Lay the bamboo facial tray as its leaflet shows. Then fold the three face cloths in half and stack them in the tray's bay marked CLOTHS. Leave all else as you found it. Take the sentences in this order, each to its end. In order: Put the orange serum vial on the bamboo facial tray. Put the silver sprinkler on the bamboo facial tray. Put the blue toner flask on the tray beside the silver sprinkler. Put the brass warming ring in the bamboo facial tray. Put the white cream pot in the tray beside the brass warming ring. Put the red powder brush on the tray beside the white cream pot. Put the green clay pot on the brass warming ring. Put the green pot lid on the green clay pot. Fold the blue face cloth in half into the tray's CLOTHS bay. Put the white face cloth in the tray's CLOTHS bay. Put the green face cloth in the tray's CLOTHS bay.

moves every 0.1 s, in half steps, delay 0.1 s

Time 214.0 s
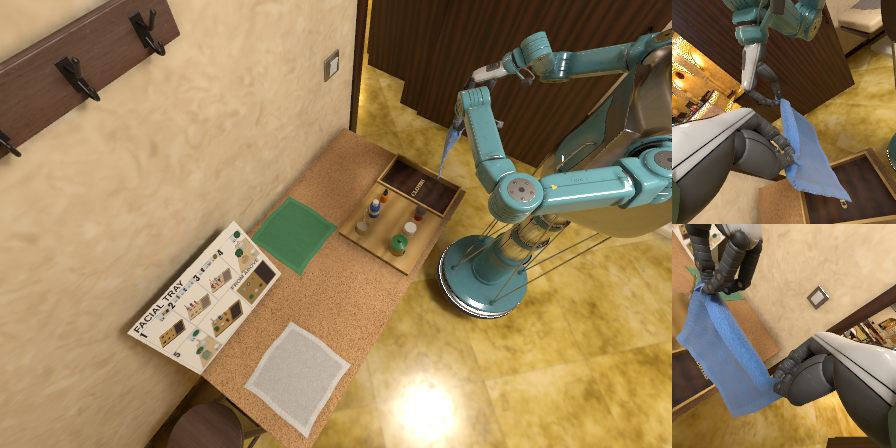C562 R623708484500600500404500528000t512541623i521555625m504558626e697699511 L602704446500600500470500405000t514454622i521444626m502447624e602661352

B501524498
B501531497
B502537497
B502542496
B502547496
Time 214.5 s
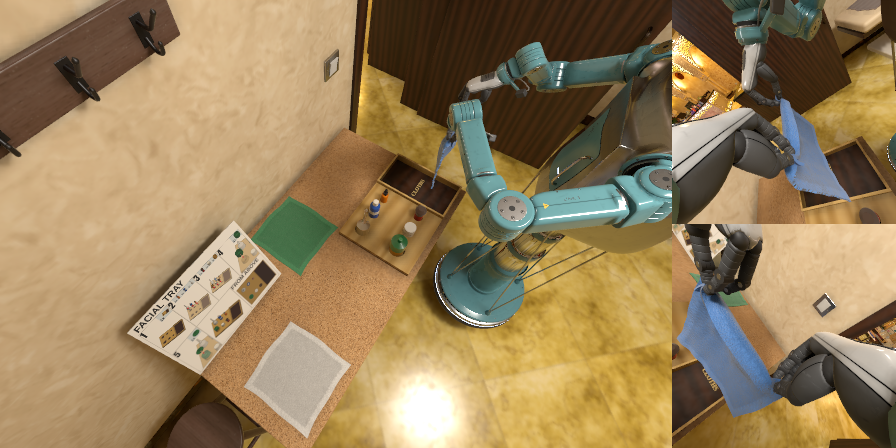C562 R614708470500600500404500529000t512541623i521555625m504558626e689699496 L593704431500600500469500405000t514454622i521444626m502447624e592661338

B502552496
B503557495
B503560494
B503563494
B503566495
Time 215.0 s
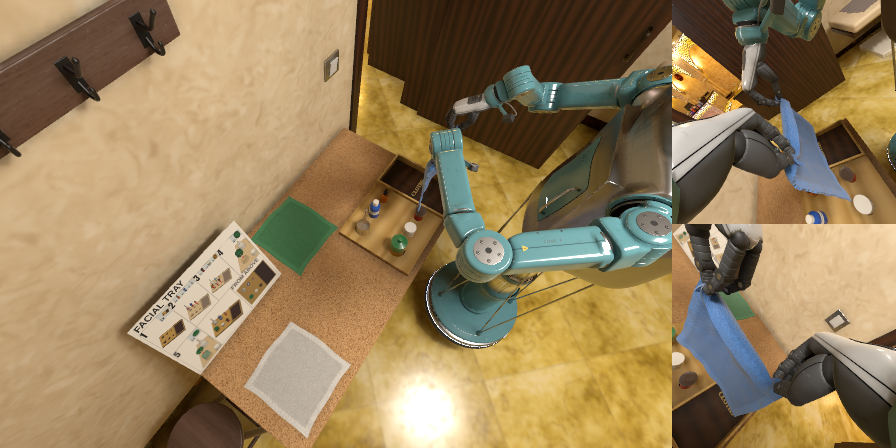C562 R600708447500600500405500531000t512541623i521555625m504558626e677699475 L578704408500600500467500406000t514454622i521444626m502447624e578661318

B504569495
B504570494
B503571494
B503571494
B504570494
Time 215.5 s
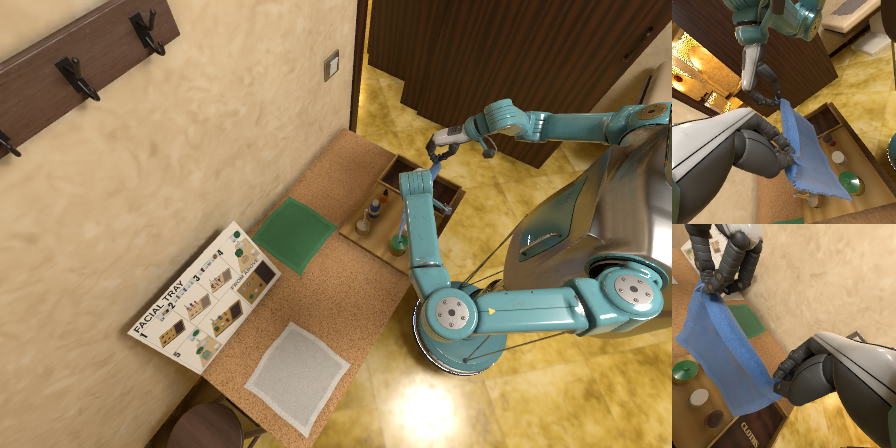C562 R579708413500600500406500533000t512541623i521555625m504558626e654699436 L556704375500600500465500406000t514454622i521444626m502447624e551661283

B504569494
B503568494
B503566494
B503564494
B503560495
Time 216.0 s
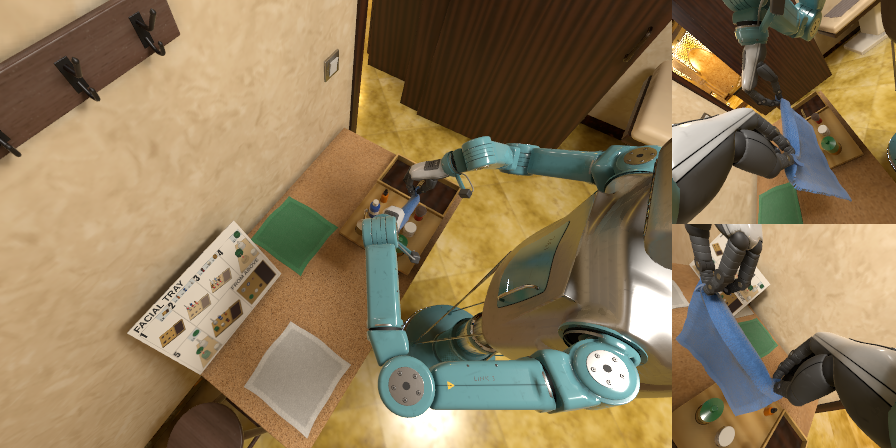C562 R559708384500600500406500535000t512541623i521555625m504558626e635699406 L535704347500600500463500407000t514454622i521444626m502447624e529661254

B503556495
B503551496
B502546496
Ri498476488 B502541496
B502536497
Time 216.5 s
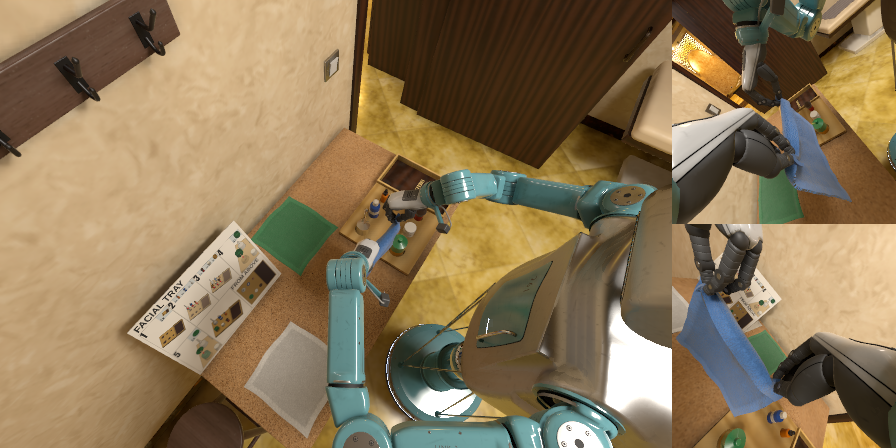C562 R544708363500600500407500537000t512541623i521555625m504558626e621699383 L520704326500600501461500408000t514454622i521444626m502447624e512661234

B501530498
Rt508534481m501484492 B501524498
B501517498
B500510499
hold
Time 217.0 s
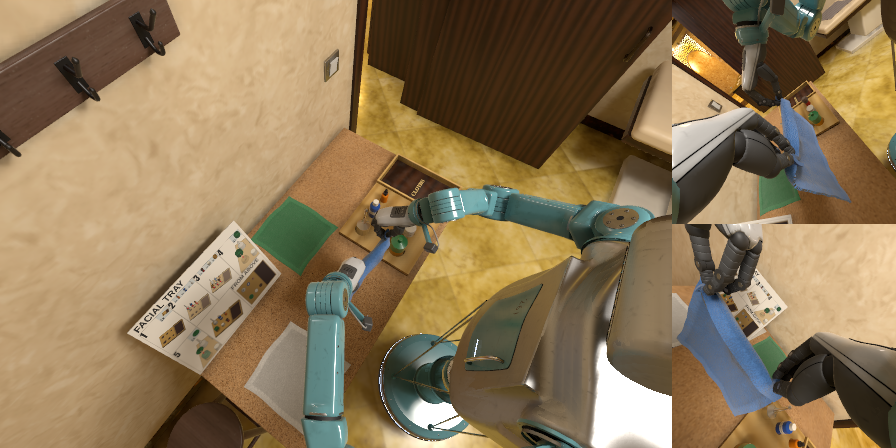C562 R538708353500600500407500537000t513541623i522554625m507558626e614699374 L513704317500600501460501408000t514454622i521444626m502447624e504661225

hold
hold
hold
hold
hold
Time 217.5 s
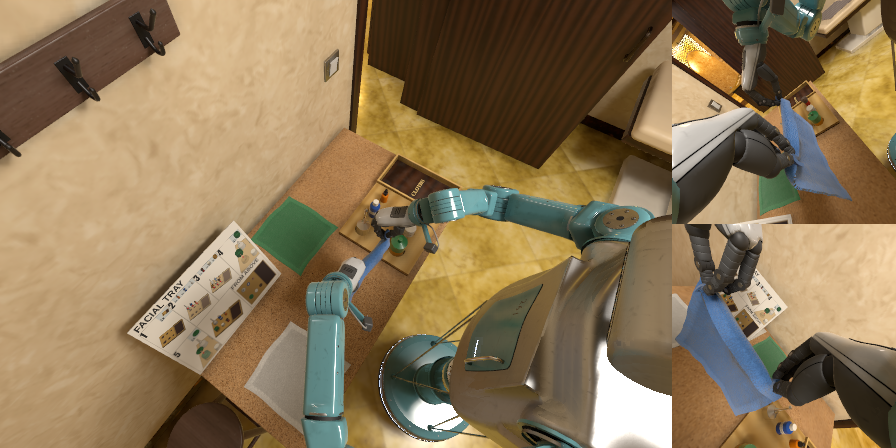C562 R538708354500600500407500537000t513541623i522554625m507558626e615699374 L513704317500600500460500408000t514454622i521444626m502447624e505661225

hold
hold
hold
hold
hold
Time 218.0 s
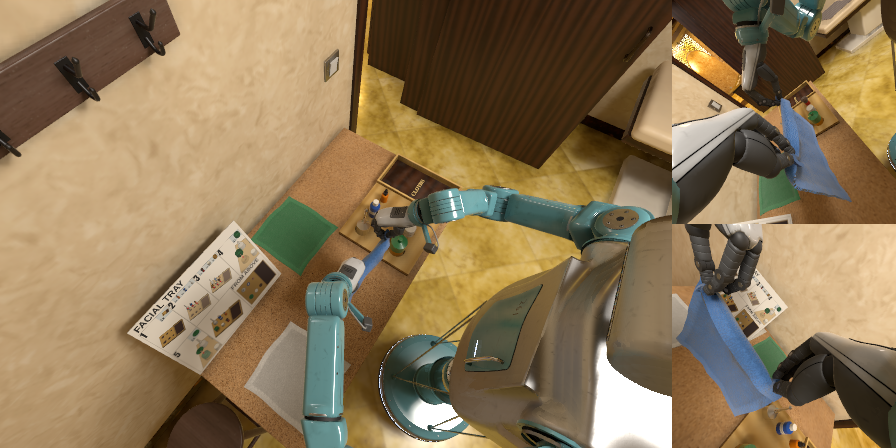C562 R538708354500600500407500537000t513541623i522554625m507558626e615699374 L513704317500600500460500408000t514454622i521444626m502447624e505661225

hold
hold
hold
hold
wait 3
R500504500 L500506500e502516502
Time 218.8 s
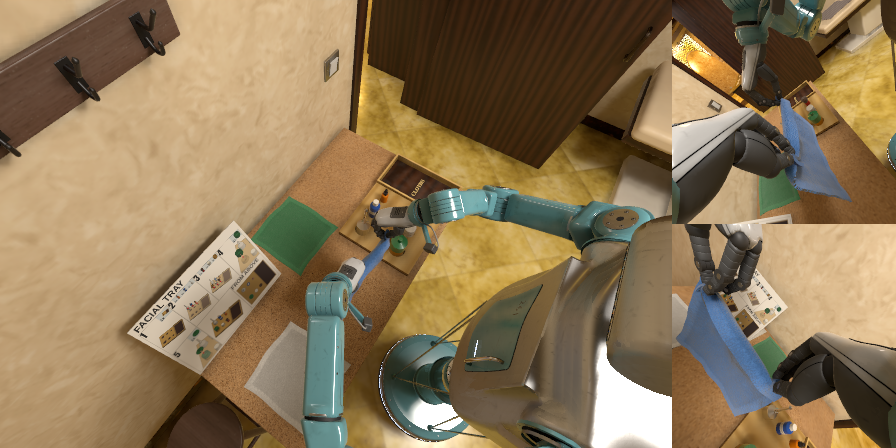C562 R538708354500600500407500537000t513541623i522554625m507558626e615699374 L513704317500600500460500408000t514454622i521444626m502447624e505661225

R500516500e497524493 L500516500e504540503
R500532500e496542489 L500532500e503560505
R500544500e498552489 L500544500e503570505
R500554500e502556490 L500552500e505576505
R500552500e500554492 L500552500e503570505
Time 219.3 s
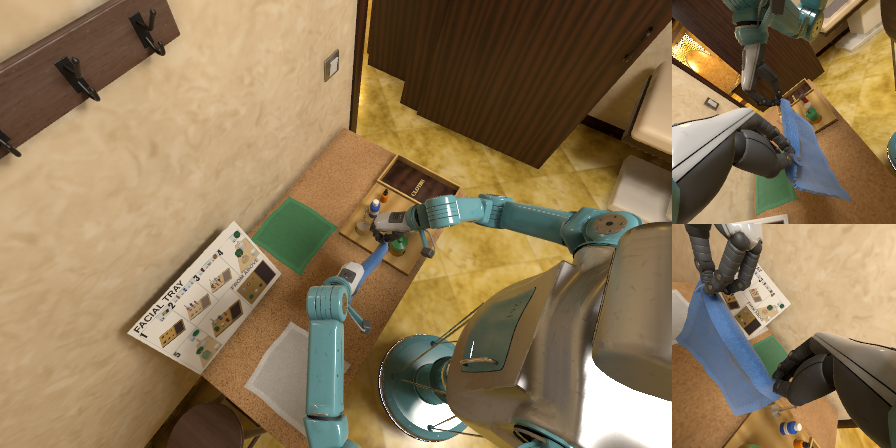C562 R538718354501600500407500537000t513541623i522554625m507558626e615710371 L513714317500600500460500408000t514454622i521444626m502447624e505677226

R500544500e497550495 L500546500e501560504
R500540500e495548495 L500540500e499556504
R500540500e495548495 L500540500e499556504
R500542500e495548495 L500542500e499556504
R500540500e495548497 L500540500e499554504
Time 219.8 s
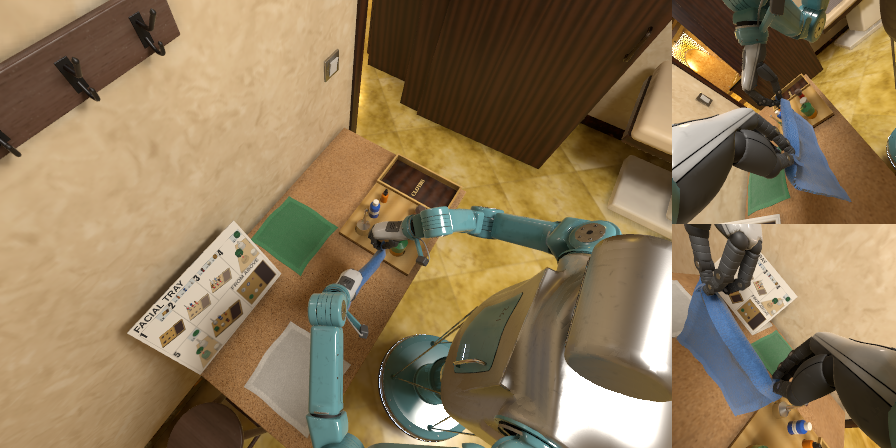C562 R538728354500600500407500537000t513541623i522554625m507558626e614721370 L513724317500600500460500408000t514454622i521444626m502447624e506690226

R500540500e493548496 L500538500e499554506
R500542500e493548496 L500542500e499558506
R500540500e493550494 L500542500e499560506
R500532500e489548494 L500534500e499554506
R500518500e487534493 L500518500e498540508
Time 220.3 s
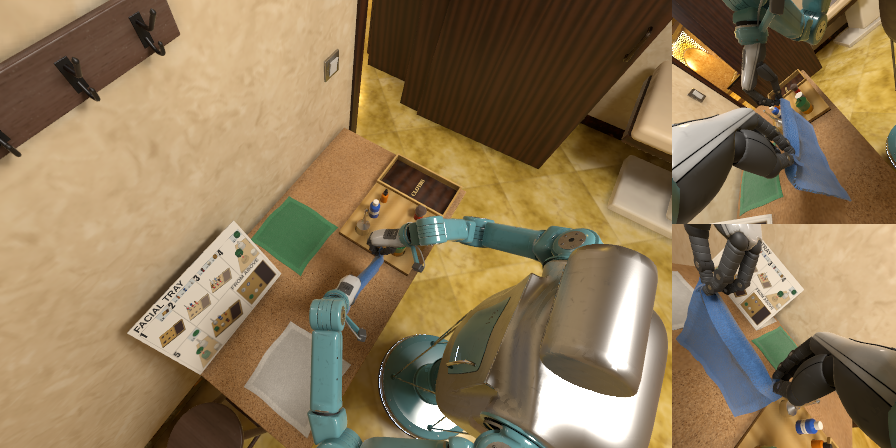C562 R538739354500600500407500537000t513541623i522554625m507558626e613734369 L513735317500600500460500408000t514454622i521444626m502447624e505705228

Re491516494 Le501522506
hold
hold
L500502500
hold
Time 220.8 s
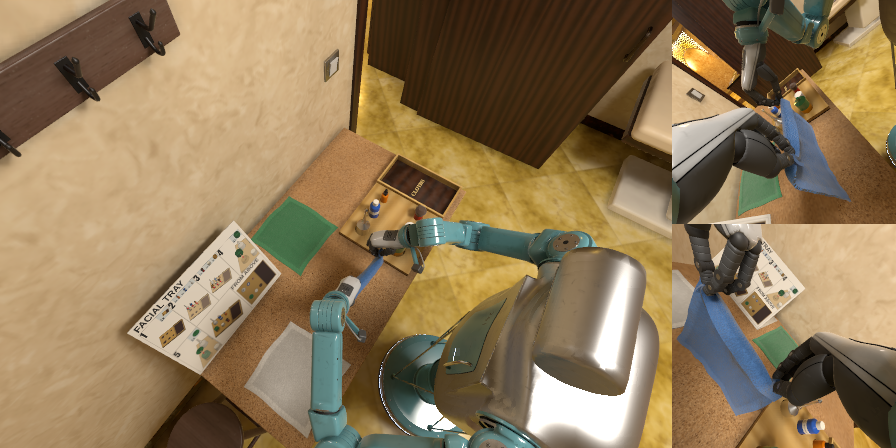C562 R538740354500600500407500537000t513541623i522554625m507558626e611739368 L513737317500600500460500408000t514454622i521444626m502447624e505711229

hold
hold
hold
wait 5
R496500501 L496500501
R489500504 L489500506
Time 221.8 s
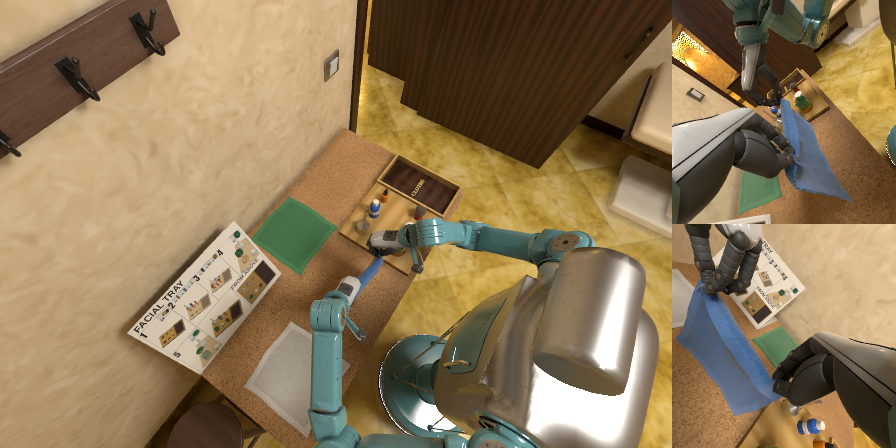C562 R538741354500600500407500537000t513541623i522554625m507558626e611739368 L513737317500600500460500408000t514454622i521444626m502447624e505711229

R482500509 L482500509
R477500512 L477502512
R471500514 L471502514
R464500517 L463502519
R457500522 L457500522
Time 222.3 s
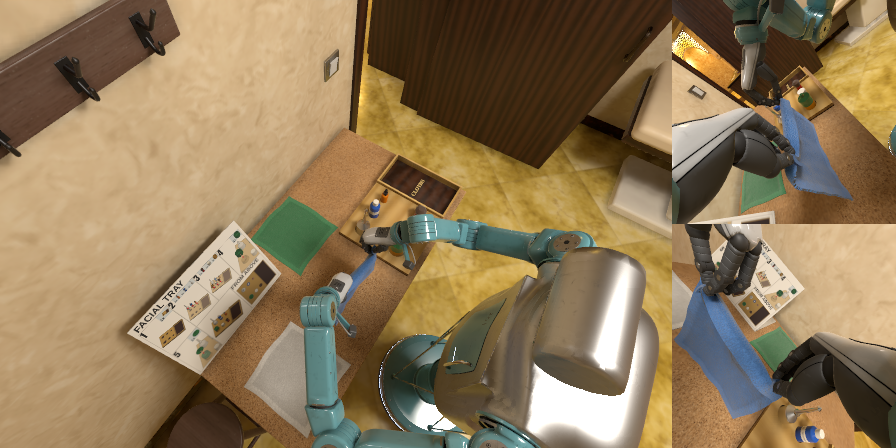C562 R531741357501600500407501537000t513541623i522554625m507558626e607736368 L506737321500600500460500408000t514454622i521444626m502447624e505710233

R454500523500500502500e481476512 L452502523
R452500523e481468521 L452502525
R452500525e477470514 L452502527
R452500525e474474505 L450502524
R450500524500502500500e474470507 L450502524
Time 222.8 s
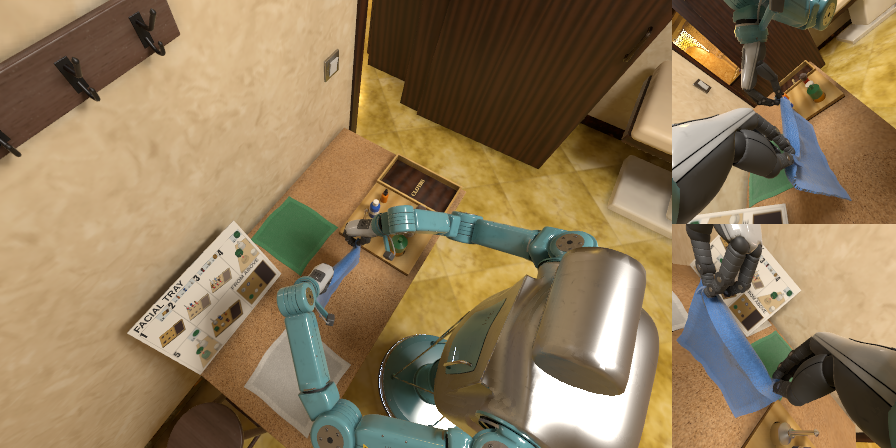C562 R518741364500600500407500537000t513541623i522554625m507558626e601729371 L493737327500600500460500408000t514454622i521444626m502447624e505707242

R450500524e475464511 L450502524500502502500
R452500525e476468505 L450500526
R452500525 L450500526
R452500523 L452502525
R457504520 L455508521
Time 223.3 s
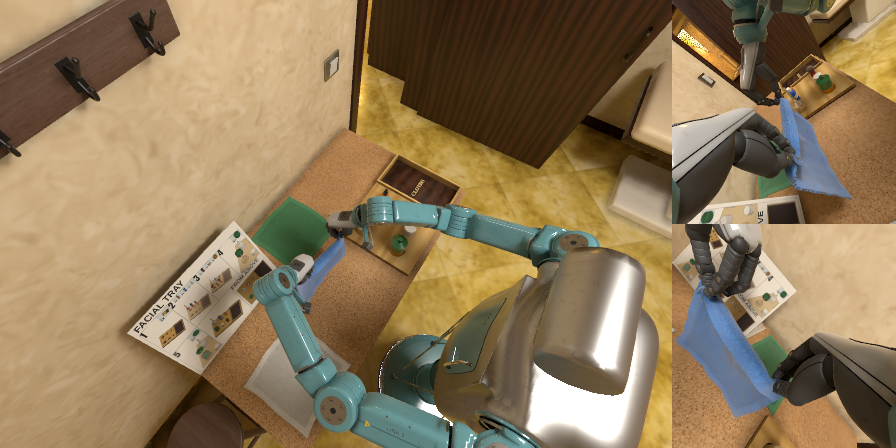C562 R506741370501600500408501538000t513541623i522554625m507558626e595722372 L481738334500600500459500409000t514454622i521444626m502447624e506701254

R464514517 L462516517
R480530510 L478532510
R495544503 L493546503
R509548494 L507550493
R519546488 L517548485
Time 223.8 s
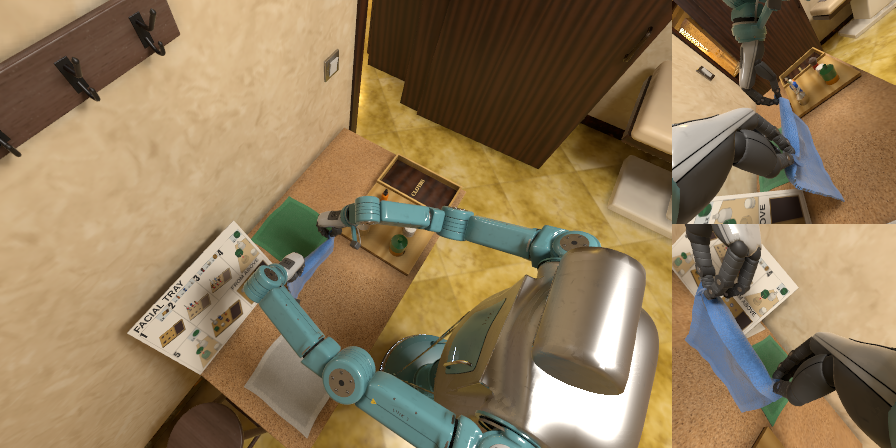C562 R500749372501600500408501538000t513541623i522554625m507558626e592722369 L475747336500600500459500409000t514454622i521444626m502447624e511698264

R526542481 L526544481
R531540480 L531542480
R533538480 L533540476
R531534480500498500500 L533536478500498498500
R519520488 L521522486
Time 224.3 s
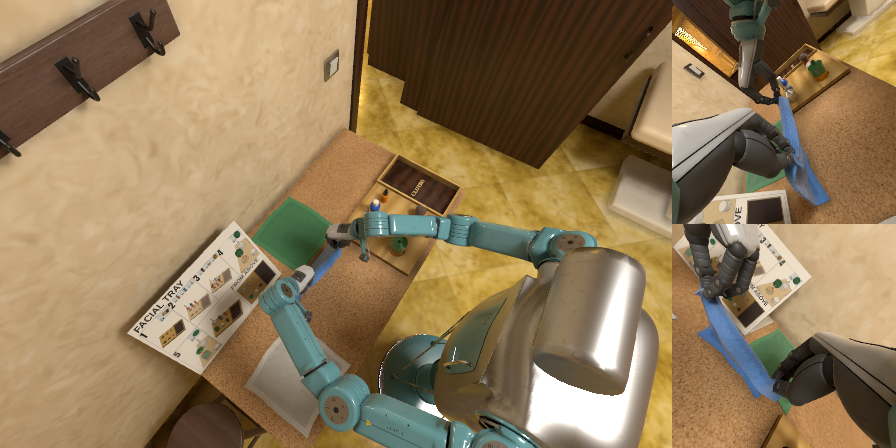C562 R508760367500600500407500538000t513541623i522554625m507558626e600731368 L483758331500600500460500408000t514454622i521444626m502447624e509712251

L507508495
R500500500
hold
hold
R514514491 L516514491e498508479
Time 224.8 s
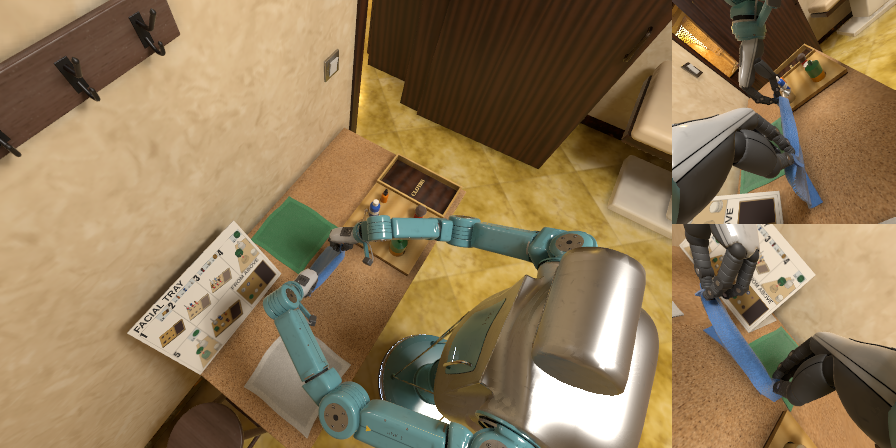C562 R509761366500600500407500538000t513541623i522554625m507558626e601732368 L484759330500600500460500408000t514454622i521444626m502447624e509713250

R526530483 L531530480
R533536478500498500500 L536538475500498500500
R533534478 L536538475
R533536478500498500500 L535538477500498500500
R533538478498498500500 L535538477
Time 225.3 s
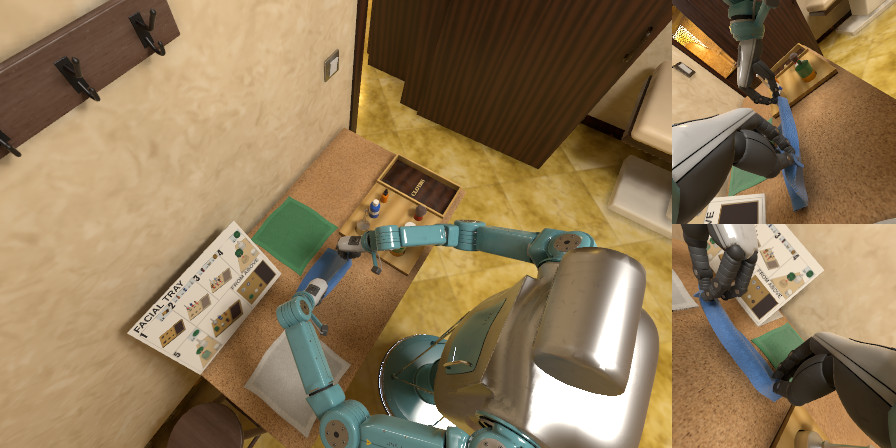C562 R517769361500600500407500536000t513541623i522554625m507558626e609738367 L493768324500600500461500408000t514454622i521444626m502447624e510720239

R533538478 L535538477
R533536478500498500500 L535538477500498500500
R533536478e533516501 L533538476
R533536478500498500500 L533538476498498498500
R533536478 L535538477
